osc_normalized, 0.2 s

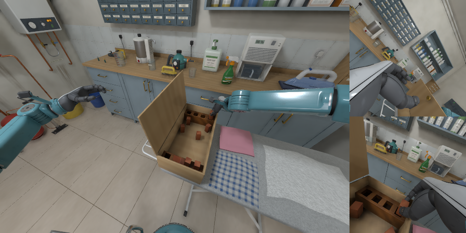R 629 -147 990, 18 30 -94, 95 -30 9, 8, tips 15 31 124, 15 63 125, 6 44 63. L 509 356 1147, -3 -99 13, -100 3 0, 47, tips 15 -16 124, 21 -78 126, 4 -78 125. Base. Head 6 43. Camera 141 8 1396, 73 7 -68, 10 -99 0

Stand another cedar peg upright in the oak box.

[0.001, -0.001, -0.021, 0.000, 0.000, 0.000, 1.00, 0.000, 0.000, 0.000, 0.000, 0.000, 0.000, 0.000, 0.000, 0.000, 0.000, 0.000, 0.000, 0.000, 0.000, 0.000, 0.03, 0.000, 0.000, 0.000, 0.000, 0.000, 0.000, 0.000, 0.000, 0.000, 0.000, 0.000, 0.000, 0.000, 0.000]
